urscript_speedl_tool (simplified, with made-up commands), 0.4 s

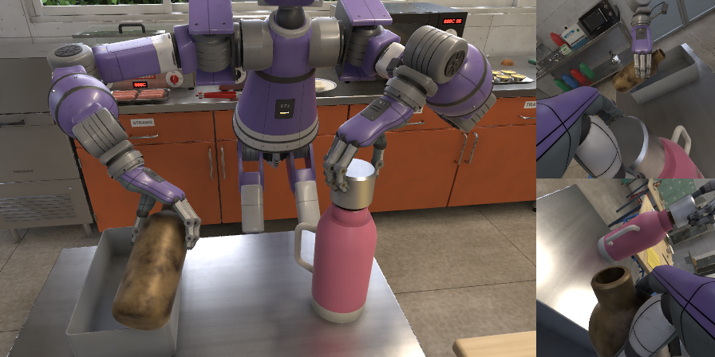R -190 456 558, 0 91 -41, 100 -1 -4, 88, tips 16 -8 124, 21 95 125, 4 95 126, -12 94 122. L 146 327 570, 0 100 0, 93 0 38, 66, tips 15 -9 124, 21 -90 125, 4 -89 125, -13 -83 121. Base. Camera 633, 0 50 86, 100 0 0

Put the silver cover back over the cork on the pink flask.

right: speedl(in_tool([0.102, -0.174, 0.004, 0.12, -0.41, -0.48]), a=5)
right: rq_move(61)
right: set_thumb([0.000, 0.000, 0.000])
right: set_index([0.000, 0.000, 0.000])
right: set_middle([0.000, 0.000, 0.000])
right: set_ring([0.000, 0.000, 0.000])
left: speedl(in_tool([0.000, 0.000, 0.000, 0.00, 0.00, 0.00]), a=5)
left: rq_move(119)
left: set_thumb([0.000, 0.000, 0.000])
left: set_index([0.000, 0.000, 0.000])
left: set_middle([0.000, 0.000, 0.000])
left: set_ring([0.000, 0.000, 0.000])
set_base([0.000, 0.000, 0.000])
